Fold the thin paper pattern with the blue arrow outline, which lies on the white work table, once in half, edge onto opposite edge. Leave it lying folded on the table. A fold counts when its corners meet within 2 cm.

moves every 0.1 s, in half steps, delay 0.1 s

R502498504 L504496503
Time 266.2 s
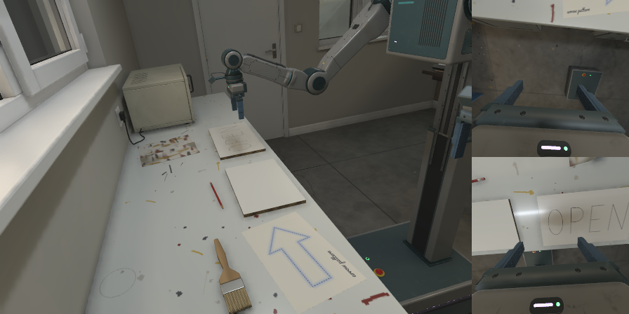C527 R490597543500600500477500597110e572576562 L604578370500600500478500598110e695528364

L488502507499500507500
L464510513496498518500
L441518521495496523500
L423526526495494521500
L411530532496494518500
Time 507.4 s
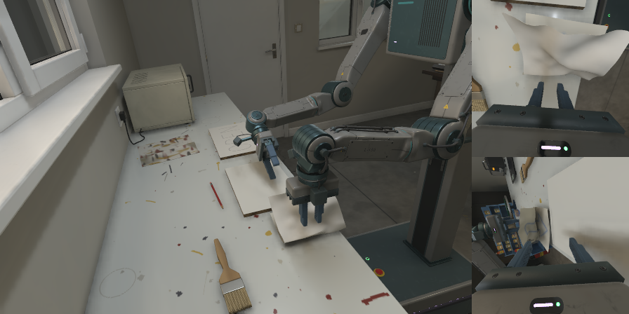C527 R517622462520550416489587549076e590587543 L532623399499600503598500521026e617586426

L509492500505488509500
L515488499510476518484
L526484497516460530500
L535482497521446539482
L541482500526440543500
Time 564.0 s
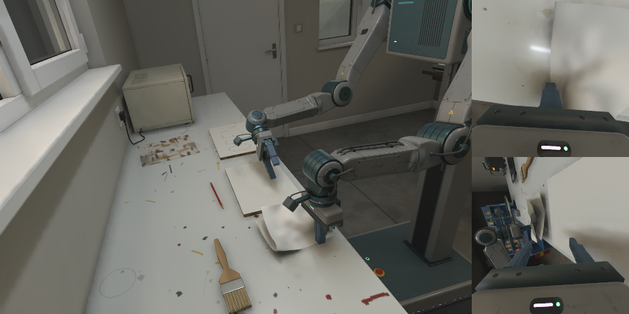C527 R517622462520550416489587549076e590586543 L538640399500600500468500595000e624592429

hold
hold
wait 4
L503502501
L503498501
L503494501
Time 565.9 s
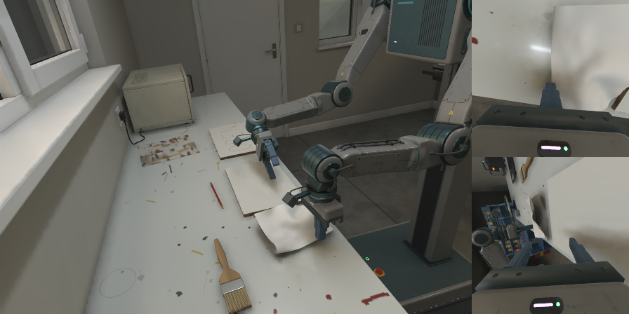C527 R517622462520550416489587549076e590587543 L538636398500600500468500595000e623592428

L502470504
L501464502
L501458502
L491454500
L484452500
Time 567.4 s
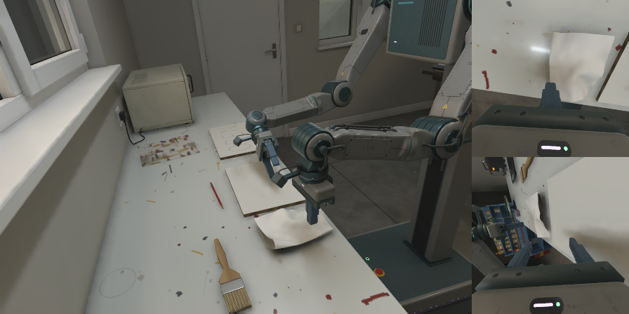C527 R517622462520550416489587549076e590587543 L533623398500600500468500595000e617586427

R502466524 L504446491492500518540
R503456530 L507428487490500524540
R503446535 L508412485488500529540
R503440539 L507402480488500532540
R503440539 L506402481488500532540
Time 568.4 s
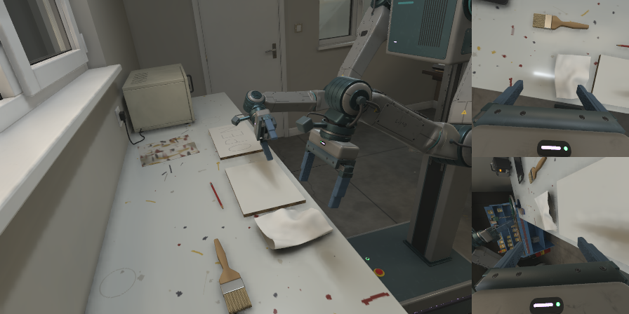C527 R517606473519550416489586549110e592590548 L534596392469594488468502595110e627589419

hold
hold
R502496504 L501496502
hold
hold
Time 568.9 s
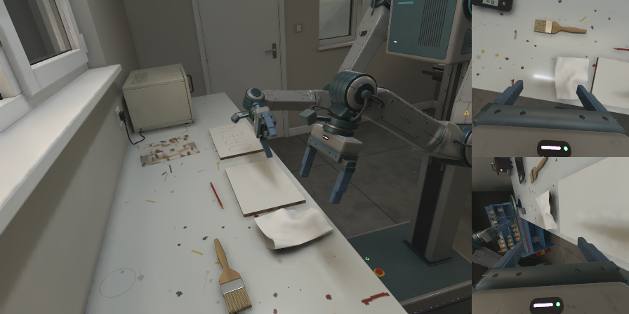C527 R517605473520550416489586549110e592590548 L534593391467594487468502595110e627589418

hold
hold
hold
hold
hold
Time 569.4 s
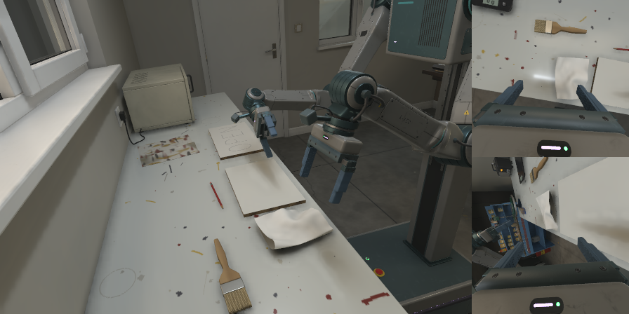C527 R517605474520550416489586549110e592590548 L534593391467594487468502595110e627589418

done
